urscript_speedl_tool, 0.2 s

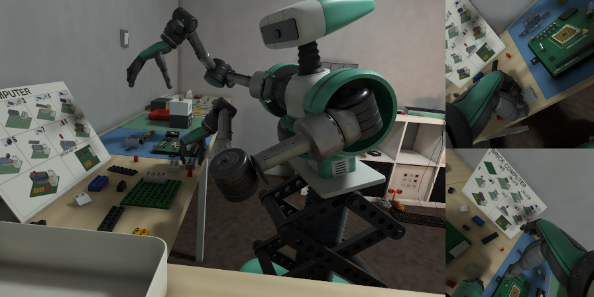R -223 99 900, 0 100 0, -99 0 -14, 96, tips 15 -12 123, 21 106 124, 4 106 125, -13 107 122, -28 104 102. L -86 357 916, 0 100 0, 100 0 -7, 25, tips 15 -19 125, 15 -74 125, 6 -44 74, -10 -40 66, -22 -39 59. Base. Camera 379, 2 31 95, 100 -6 0

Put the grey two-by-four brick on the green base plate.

speedl(in_tool([0.000, 0.000, 0.000, 0.00, 0.00, 0.00]), a=5) # right
rq_move(0) # right
set_thumb([0.000, 0.000, 0.000]) # right
set_index([0.000, 0.000, 0.000]) # right
set_middle([0.000, 0.000, 0.000]) # right
set_ring([0.000, 0.000, 0.000]) # right
set_little([0.000, 0.000, 0.000]) # right
speedl(in_tool([0.001, -0.002, 0.003, 0.00, 0.00, 0.00]), a=5) # left
rq_move(191) # left
set_thumb([0.001, -0.016, -0.001]) # left
set_index([0.000, 0.010, 0.003]) # left
set_middle([0.000, 0.000, 0.000]) # left
set_ring([0.000, 0.000, 0.000]) # left
set_little([0.000, 0.000, 0.000]) # left
set_base([0.000, 0.000, 0.00])
